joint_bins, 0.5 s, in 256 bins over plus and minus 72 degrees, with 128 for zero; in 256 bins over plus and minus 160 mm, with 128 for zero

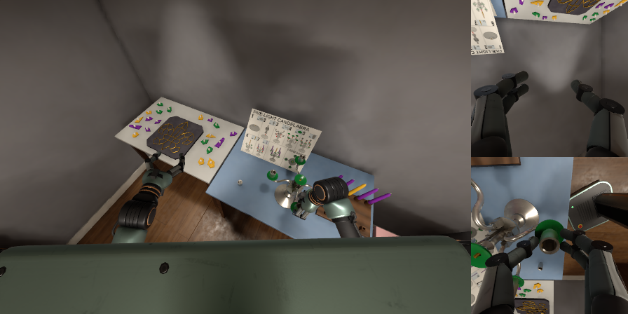R joints -24 20 127 20 -98 -141, 298 -280 997, 6 4 -100, -90 44 -3, 33, tips 0 -26 145, 12 24 147, -12 24 147. L joints -36 12 136 0 -24 -90, 450 243 1176, 96 -8 -25, 13 98 17, 68, tips 0 43 146, 12 -41 147, -12 -42 147. Torso joints 935. Base. Camera 120 -2 1683, 54 -1 -84, -2 -100 0

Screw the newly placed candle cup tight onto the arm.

128 128 128 128 129 87 66 128 128 128 128 128 128 128 128 128 128 128 128 128 128 128 137 128 128 128 128 128 128 128 128 128 128 128 128 128
